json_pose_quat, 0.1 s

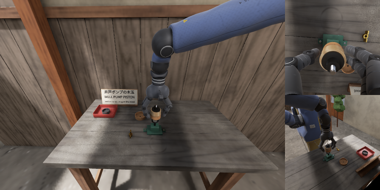R 588 -75 136, 0 0 -100, 1 100 0, 64, tips 0 -44 176, 15 43 178, -15 42 178. Camera 146 -4 494, 88 0 -48, 0 -100 0
{"arm": {"position": [0.588, -0.075, 0.136], "rotation": [0.001, 0.003, 1.000, 0.000], "gripper": 0.064, "thumb": [0.000, -0.044, 0.176], "index": [0.015, 0.043, 0.178], "middle": [-0.015, 0.042, 0.178]}}

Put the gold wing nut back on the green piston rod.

{"arm": {"position": [0.588, -0.075, 0.153], "gripper": 0.066, "thumb": [0.000, -0.045, 0.176], "index": [0.015, 0.045, 0.178], "middle": [-0.015, 0.044, 0.178]}}
